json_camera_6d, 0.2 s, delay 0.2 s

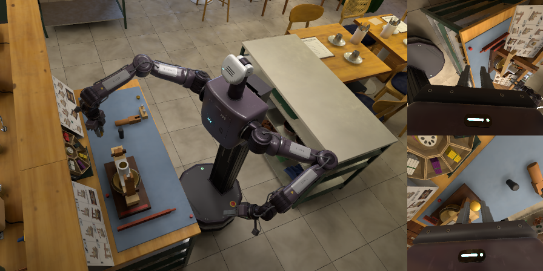R -542 -14 1505, -1 66 75, 21 -73 65, 25. L 116 371 1360, -78 21 59, -62 -36 -69, 23. Base. Camera 1490, 13 -60 -79
{"right": {"position": [-0.542, -0.014, 1.505], "rotation": [-0.978, -0.162, 0.131, 0.208, -0.733, 0.647], "gripper": 0.025}, "left": {"position": [0.116, 0.371, 1.360], "rotation": [-0.066, 0.908, -0.413, -0.623, -0.361, -0.694], "gripper": 0.023}, "base": [0.000, 0.000, 0.000]}

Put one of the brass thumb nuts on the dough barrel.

{"right": {"position": [-0.471, 0.053, 1.449], "rotation": [-0.853, -0.436, 0.287, 0.519, -0.642, 0.565], "gripper": 0.000}, "left": {"position": [0.116, 0.371, 1.360], "rotation": [-0.066, 0.908, -0.413, -0.623, -0.361, -0.694], "gripper": 0.023}, "base": [0.000, 0.000, 0.000]}
